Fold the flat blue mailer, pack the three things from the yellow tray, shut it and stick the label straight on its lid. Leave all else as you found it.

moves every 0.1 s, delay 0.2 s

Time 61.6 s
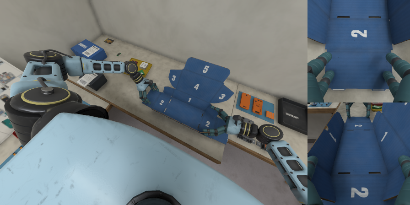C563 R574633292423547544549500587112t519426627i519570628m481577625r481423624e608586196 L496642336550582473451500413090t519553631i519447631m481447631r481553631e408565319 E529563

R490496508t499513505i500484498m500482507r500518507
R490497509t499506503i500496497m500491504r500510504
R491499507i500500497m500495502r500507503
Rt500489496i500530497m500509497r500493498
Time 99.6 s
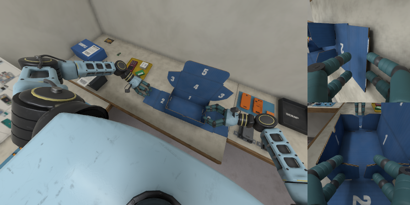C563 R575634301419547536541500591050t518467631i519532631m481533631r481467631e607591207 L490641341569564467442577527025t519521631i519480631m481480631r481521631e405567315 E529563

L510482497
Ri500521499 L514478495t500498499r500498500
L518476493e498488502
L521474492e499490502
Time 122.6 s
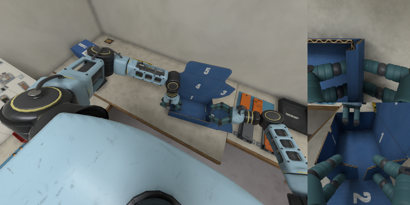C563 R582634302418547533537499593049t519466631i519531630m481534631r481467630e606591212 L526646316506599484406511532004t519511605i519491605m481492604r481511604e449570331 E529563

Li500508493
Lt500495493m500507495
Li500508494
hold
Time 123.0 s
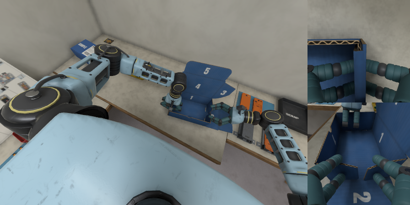C563 R582634302418547533537499593049t519466631i519531630m481534631r481467630e606591212 L526646316496599488406500534004t519511605i519491604m481492604r481512604e455569332 E529563

hold
L500503499t500497496i500505497m500504498r500494497
L500505499499501499500t500499499i500501499m500501499r500499499
L500508499t500502500i500498500m500498500r500502500
L500510499
L500511499
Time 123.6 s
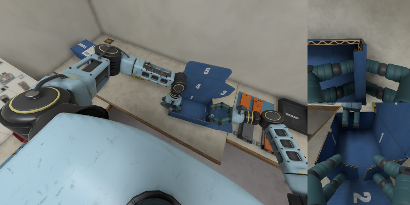C563 R582634302418547533537499593049t519466631i519531631m481534631r481467630e606591213 L526646316496599488406500534005t519512606i519491604m481491604r481513604e456569332 E529563

L500509499
L499507499
L499506499
L499505499
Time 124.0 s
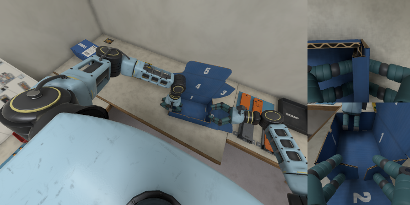C563 R582634302418547533537499593049t519466631i519531631m481534631r481467630e606591212 L526649316496599488406501534009t519514606i519489604m481490604r481514604e456571331 E529563

hold
Lt500499499
hold
hold
L499504499499500500500t500503503i500495505m500500505r500504505
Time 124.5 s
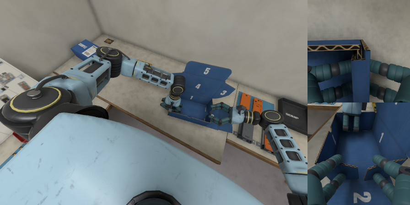C563 R582634302418547533537499593049t519466631i519531631m481534631r481467630e606591213 L526650316497599488406501534009t519514606i519489604m481490604r481514604e456571331 E529563

L500505499
Lm500501505
L499506499499500500500i500498502m500503502
Lm500504501
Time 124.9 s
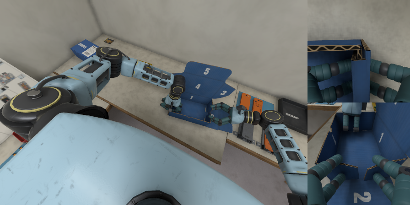C563 R582634302418547533537499593048t519466631i519530631m481534631r481468630e606591213 L526650316497599488406501534014t519516608i519486607m481490607r481517608e456571331 E529563

L498507499t500499500i500500501m500494500r500497500
L498508499m500492500
L498509499t500501500i500498500m500488500r500501500
L498510499m500489500r500501500
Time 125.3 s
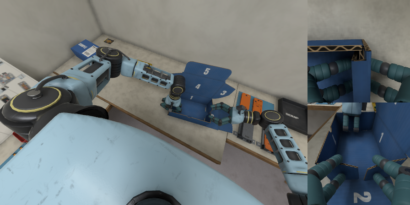C563 R582634303418547533537499593048t519466631i519530631m481534631r481468630e606591213 L526650316497599489406501534016t519516609i519484609m481492609r481517609e456571331 E529563

L498510499m500491501r500502500
L498510499m500493502
hold
hold
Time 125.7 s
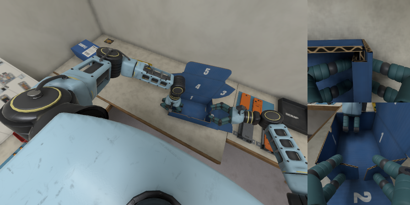C563 R582634303418547533537499593048t519466631i519530631m481534631r481468630e606591213 L527650316498599489406501534018t519517609i519483609m481482607r481517609e456572331 E529563

L498508499m500497503
L498506499m500498503r500499500
L498504499m500498504
L497503499m500501503
R495502501 L494503500
R490502502 L490503501t500499500i500501500m500502502
R484502504 L483504504t500498499i500503499m500501500r500497499
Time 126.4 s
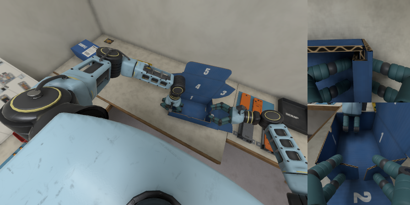C563 R582634303418547533537499593048t519466631i519530630m481534631r481468630e606591213 L527650316498599489406502534019t519517609i519482609m481480608r481517609e456571331 E529563

R478502506 L477504506t500496498i500505497m500504498r500495497
R473501508 L471504508t500496497i500507496m500505497r500493496e477495502
R470501509 L468503509t500498499i500504498m500503499r500496498e473493502
R470502509 L468503509t500502502i500498502m500501502r500502502
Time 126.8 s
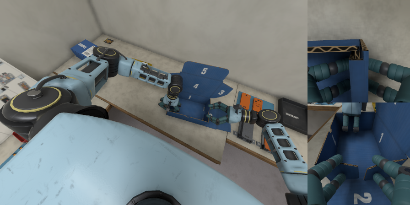C563 R578634304418547533537499593048t519466631i519530630m481534631r481468630e605592213 L522650317497599489406501535015t519515608i519485608m481482608r481515608e452571332 E529563

R473502508 L471503508t500502502i500498502m500498502r500502502
R478502506 L477503507i500497503m500500502r500502502
R483502504 L482503505i500499501m500500501
R489501502 L488503503
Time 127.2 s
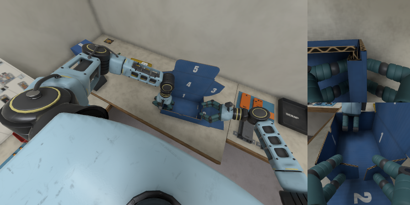C563 R569634307418547533537499593048t519466631i519530630m481534631r481468630e603594214 L513650320496599489406501535013t519515608i519486608m481485608r481514608e443568332 E529563

Lm500500501
Lm500500502
hold
hold
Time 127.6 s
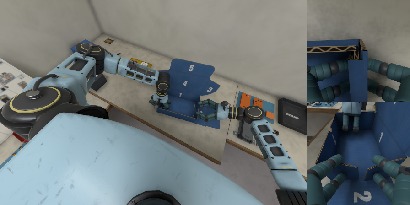C563 R565634308418547533537499593048t519466631i519530630m481534631r481468630e603595215 L509650321496599489406501535014t519515609i519485609m481485608r481515609e440568332 E529563

R498497503500497500500 L497502500499498500500t500503501i500497500m500496502r500502500
R497493505500494499500 L497501500499497500500t500505501i500495500m500493502r500505500
R493491507499493497500t499498500i500505501m500501501r500497501 L498499499499496501500m500492502
R489493507498495495500t499496499i500506500m500504500r500495500 Li500497500m500492502
R485496505498498494500t500494500i500508500m500507500r500493500 L499503498m500493502
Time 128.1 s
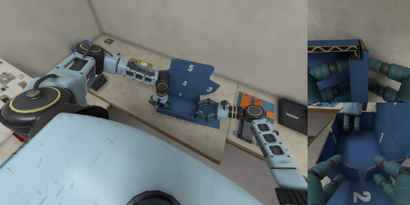C563 R565634308417547531534499594050t519466631i519532631m481534631r481467631e602594216 L508650321496599489406500534018t519517609i519483609m481484608r481517610e439568332 E529563

R485498504498500493500i500506500 L499507498499499500500
R486499503498500493500t500494500i500507500m500509500r500491500 L499510499
R487499503498500494500t500495500i500505500m500509500r500490500 L499512499m500495503
R488500504498500495500t500494500i500507500m500511500r500487500
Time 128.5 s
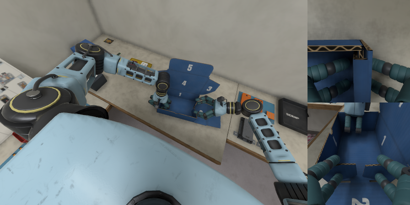C563 R561632310419553526531500595063t519460631i519539631m481538631r481462631e603593219 L508650321496599488405500531024t519520610i519480609m481480608r481520610e439568331 E529563

R488501505498500495500t500495500m500511500r500488500 Lt500498499i500502500m500499503r500498499
R489501505498500494500t500495500i500506500m500512499r500487499 L498509499i500503498m500500501r500497498
R489500504499500494500t500494500i500506500m500512499r500488499e502496506 L498506499t500495497i500506496m500504499r500493496
R488500504499500494500i500506500m500511498r500489498 Lt500494496i500509495m500507497r500490495
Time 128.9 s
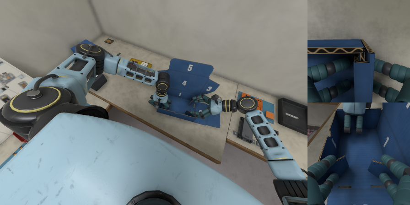C563 R558632312423559525531500595076t519454631i519546631m481547631r481452631e603593222 L509650322497599489405500531023t519520609i519480609m481481607r481520609e440568332 E529563

R488500504499500495500t500494500i500506500m500511498r500489498 Lt500495497r500493496
R487500504498500495500t500496500 Lt500502502i500497503m500498503r500504503
R487501503498500496500m500506499r500494499 L498506498t500504503m500496504r500506504
R490501502499500497500m500503500r500496499 Lt500504503i500494504r500506504
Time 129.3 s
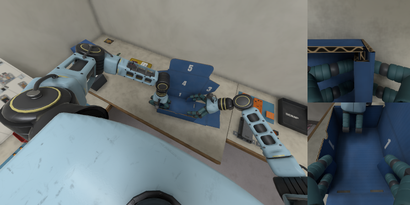C563 R554633313428565524530499595089t519447631i519552631m481558630r481442630e603592224 L509650321496599489405500531010t519514606i519488605m481486605r481513606e439568332 E529563

R495500501m500501500r500497499 Lr500503502
R504499498500500500500m500501500r500498499 Lm500497502r500501500
R512498495500500502500t500501500i500499500m500497500r500502500 Lm500497503r500499499
R520497493501500503500t500504501i500494501m500492502r500507502
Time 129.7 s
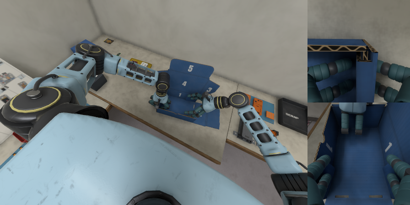C563 R551633314430568523530499595093t519445631i519554631m481560630r481441630e603592226 L509650321496599489405500531019t519518609i519483609m481484607r481519610e439568332 E529563

R525496492501500504500t500509501i500486501m500485503r500515503 Lm500496503
R525497492501500504500t500514501i500479501m500478502r500522502
R525497492501500504500t500512500i500482500m500482501r500519501 Lm500496504
R523498493502499503500t500513499i500481498m500481498r500519498 Lm500495504
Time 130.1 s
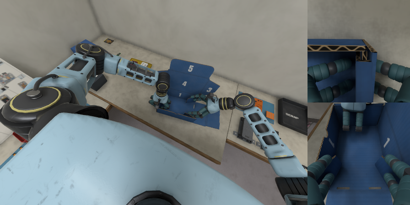C563 R557632312428566523530499595084t519449632i519549632m481552632r481448632e604591223 L509650321496599489405500531019t519518609i519482609m481484607r481518609e440568332 E529563

R523497493505497501500t500509498i500490498m500488497r500512497
R523497493509493499500t500494499i500513499m500510498r500489498
R522496493514488496500t500497500i500511500m500508499r500491499 Lm500494505
R523496493518484494500t500494500i500512500m500511500r500489500
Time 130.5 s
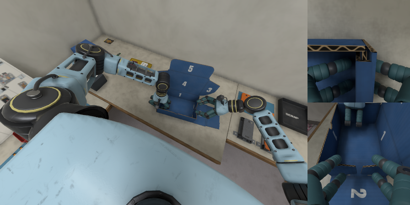C563 R565631309426562524529498596047t519465631i519528631m481530632r481471632e606590220 L509650321496599489405500531019t519518609i519482609m481484608r481518609e440568332 E529563

R522496493521481493500t500501500i500502500m500502500r500498500 Lm500493505
R522495493523480492500
R523495493523480492500t500504500i500496500m500496500r500504500 Lm500493506
R523495492523480492500t500504500i500494500m500493500r500507500 Lm500492506
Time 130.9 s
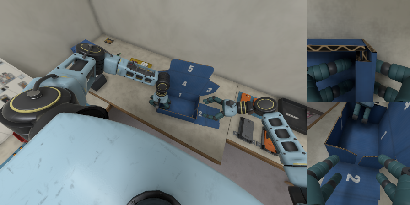C563 R573630307425562524512478597064t519460631i519540631m481540631r481460631e607589218 L509650321496599489405500531019t519518609i519482609m481484608r481518609e439568332 E529563

R523496492523480492500t500504500i500496500m500496500r500504500
R523498493524480492500t500501500 Lm500491506
R523501493524480492500t500506499i500492499m500492499r500508499 Lm500491507
R523503493524480491500t500505500i500495500m500495500r500505500
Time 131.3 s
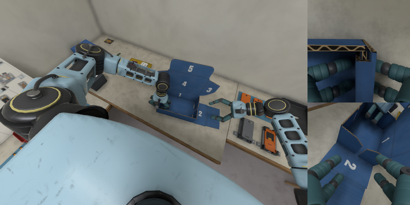C563 R582628304425562523487452587055t519464631i519535631m481535631r481465631e609587216 L509650321496599489405500531019t519518609i519482609m481484608r481518609e439568332 E529563

R523506492523480491500t500505500i500495500m500495500r500505500 Lm500490507
R524508493523481491500t500505500i500496500m500496500r500504500
R523509493523480492500i500494499m500494499r500506499
R523510493523480492500t500508498i500486497m500487497r500513497e502497502 Lm500489508
